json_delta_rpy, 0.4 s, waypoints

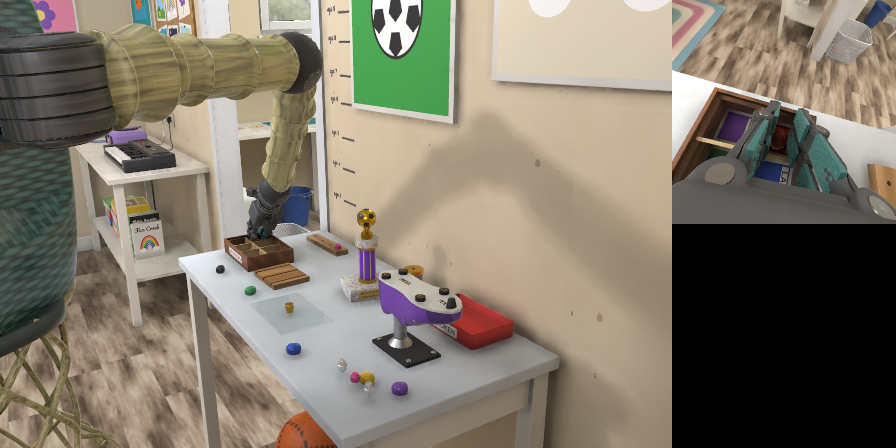R 952 141 807, 38 57 -73, 84 -55 0, 21. Base. Camera -407 -877 1344, 84 46 -29, 48 -88 -3

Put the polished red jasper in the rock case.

{"arm": {"position": {"x": 0.1, "y": 0.5, "z": -4.7}, "rotation": {"roll": -0.1, "pitch": 0.0, "yaw": -1.0}, "grip": 0.00}, "base": {"forward": -0.2, "left": 0.0, "turn_left": 0.0}}
